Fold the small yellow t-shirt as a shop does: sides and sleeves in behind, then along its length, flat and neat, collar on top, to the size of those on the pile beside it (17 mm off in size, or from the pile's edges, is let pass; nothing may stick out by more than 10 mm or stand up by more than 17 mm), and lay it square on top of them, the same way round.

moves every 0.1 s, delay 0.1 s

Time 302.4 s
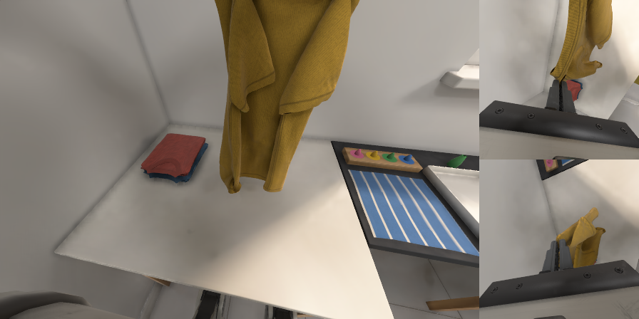C544 R534496321506588547485548413004e587471256 L495496328509588547485548413003e425476288

hold
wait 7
B494500500
B483500500
B469500500
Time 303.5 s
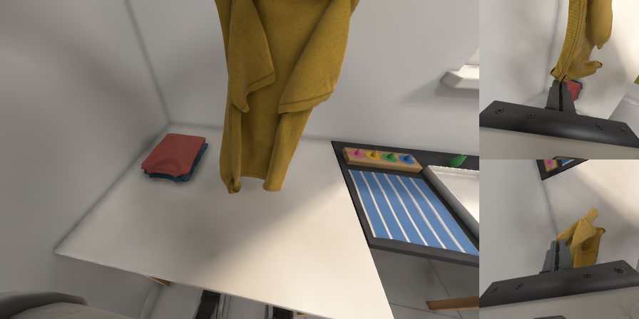C544 R534496321506588547485547413004e586471254 L495496328509588546485547413003e425476286

B457500500
B447500500
B441500500
B437500500
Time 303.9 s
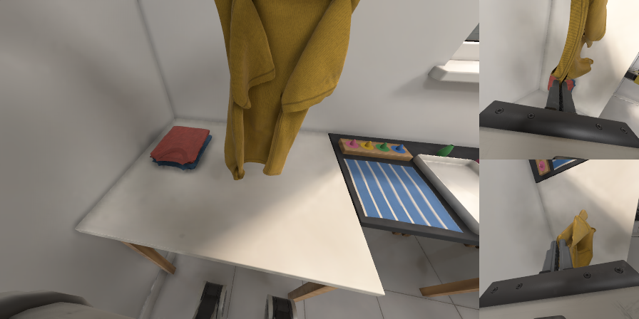C544 R534496321506588547485548413004e586471252 L495496328509588547485548413003e425476285

B436500501
B439500501
B444500500
B452500500
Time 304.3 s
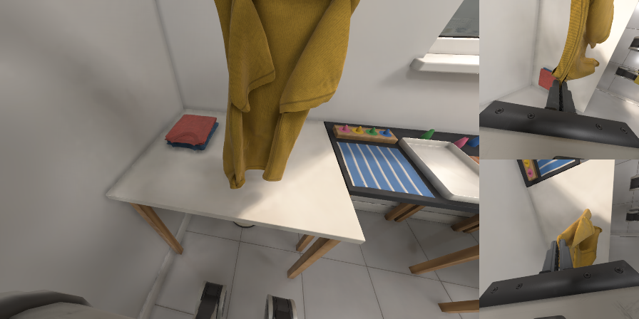C544 R534496321506588548485548414004e586471253 L495496328509588547485548414003e425476286

B462500500
B475500500
B488500500
hold
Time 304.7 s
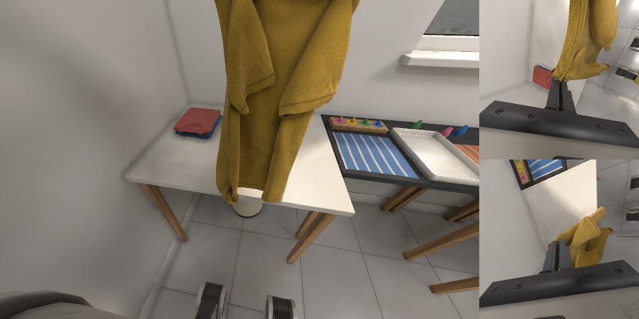C544 R534496321506588548485548414004e587471256 L495496328509588547485548414003e425476288

hold
R500500501
hold
hold
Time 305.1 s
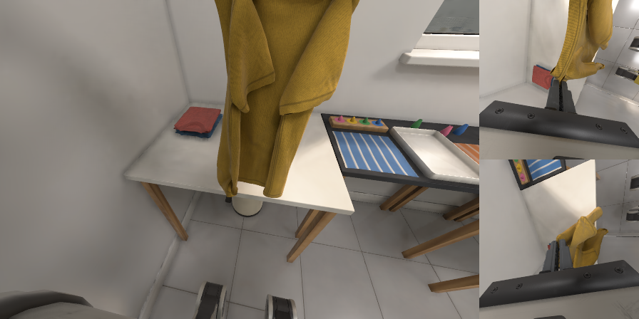C544 R534496321506588547485548413004e587471256 L495496328509588547485548413003e425476288

hold
hold
R499501495498500500500 L499501495498500500500
R498502490497500501500 L497503490497500500500
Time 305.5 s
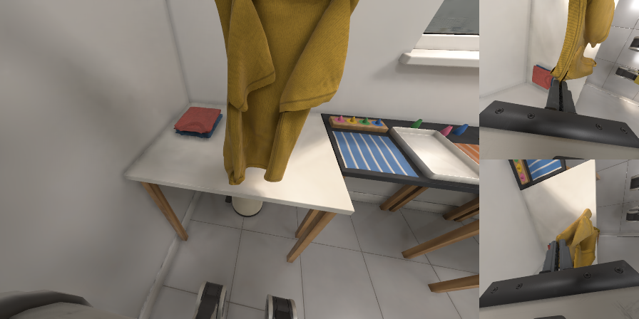C544 R534496321506588547485547413004e587471256 L495496327509588547485547413003e425476288

R497503486496500501500 L496504487496500501500
R497504485495500501500 L496504486495500501500
R496507485494500501500 L496506486494500501500
R496508486494501501500 L497508486494501501500
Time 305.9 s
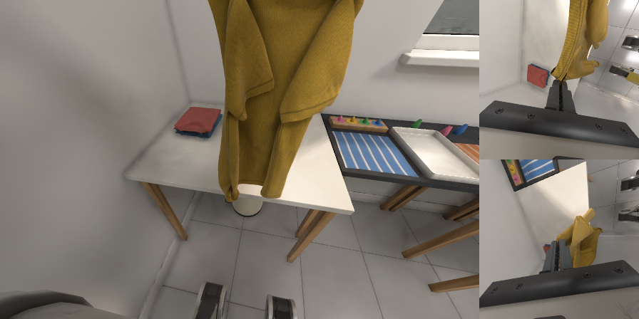C544 R533497315505591541484541410004e587471255 L494498322508591540484541410003e424477288

R497510488495501501500 L497510488495501501500
R498511490495500501500 L498512489495500501500
R499514491495500501500 L498515491496500501500
R499518492496500501500 L498517493496500501500e495503501
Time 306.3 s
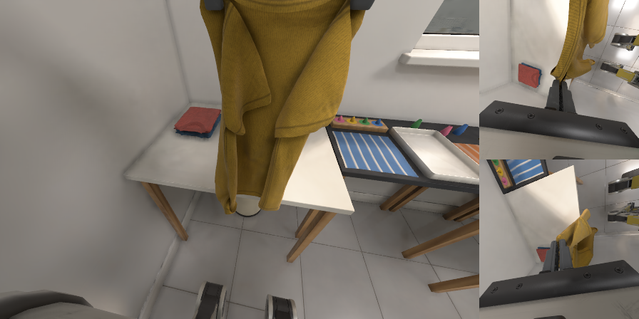C544 R531502310504594534483534407004e589472256 L493502317507594533483534407003e422478289

R498521493497500501500 L499520494496500500500
R499522494497500500500 L500522494497500500500
R499522497497500500500e504504502 L499523496497500501500
R500522499497500501500e504504503 L499522498497500501500
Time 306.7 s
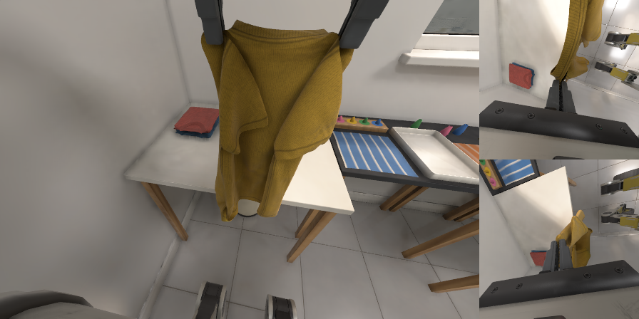C544 R531511307503596529483530406004e591474257 L492511314507596529483530406003e420481290

R500521499497500501500e504505504 L500521499497500501500
R500521500497500501500e503506505 L500521500497500500500
R500520501497500500500e503506506 L500520501497500500500
R500519501497500500500e503505506 L500519501497500500500
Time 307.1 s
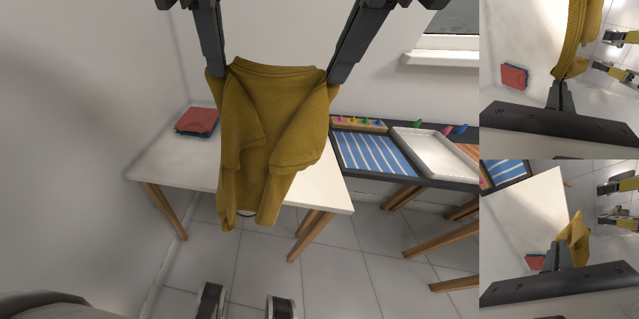C544 R531520307502597525483525405004e592476259 L492520314506597525483525405003e419484293

R500518501 L501518501498500501500
R501517502498500501500 L500517502498500501500
R501516502498500501500 L500516503498500500500
R501515503498500500500 L500515503498500500500
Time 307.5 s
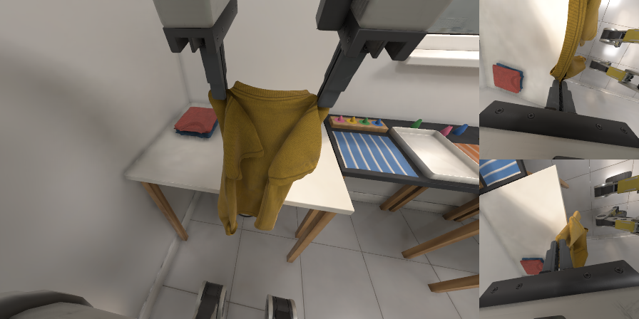C544 R531528308501598522483522404004e594479261 L492528315505598521483522404003e419487295

R500513503 L500513502
R500511502499500500500 L501510502499500500500
R500506501 L501506502
hold
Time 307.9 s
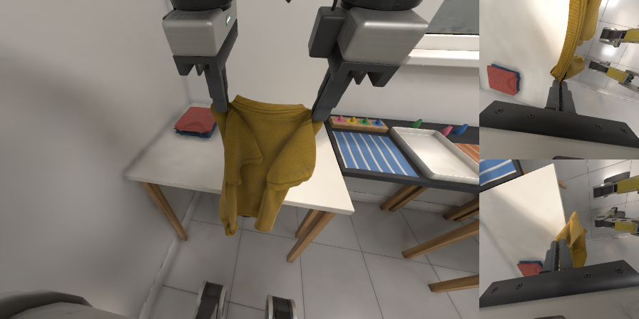C544 R531533309501598520483520404004e594480263 L493533316505598520483520404003e419489297

hold
hold
hold
hold
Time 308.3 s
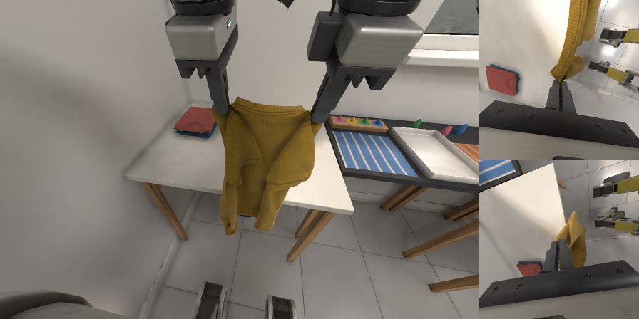C544 R531533309501598520483520404004e594480263 L493534316505598520483520404003e419489297

B501500500
B508500500
B522500500
B537500500
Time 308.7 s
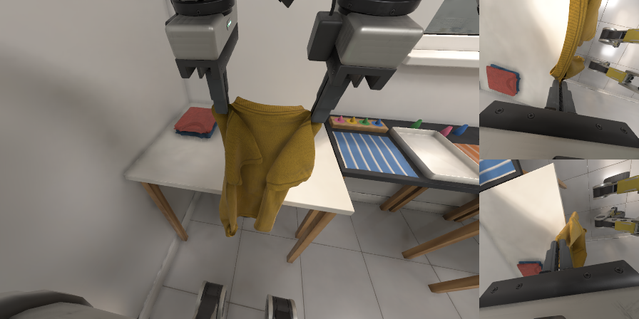C544 R531533309501598520483520404004e594480265 L493533316505598520483521404003e419489299

B549500500
B555500500
B554500500
B547500500
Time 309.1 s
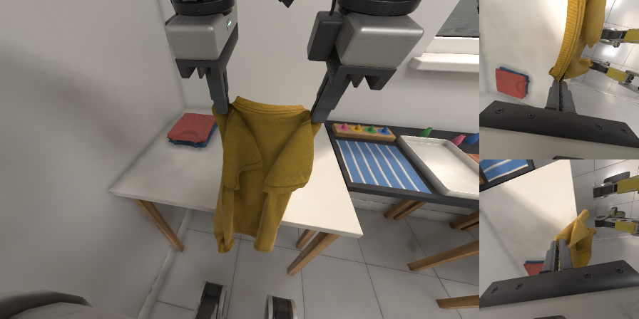C544 R531533309501598520483520404004e594480266 L493534316505598520483520404003e419489300

B535500500
B520500500
hold
hold
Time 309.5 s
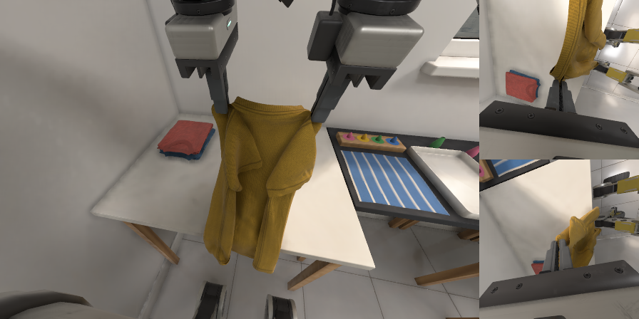C544 R531533309501598520483520404004e594480263 L493534316505598519483520403003e419489296

B499500500
B502500500
B504500500
B506500500
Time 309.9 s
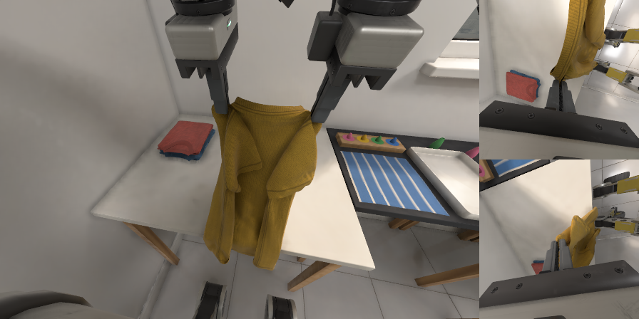C544 R531533309501598520483520404004e594480263 L493534316505598520483520404003e419489297

B506500500
B507500500
B507500500
B508500500
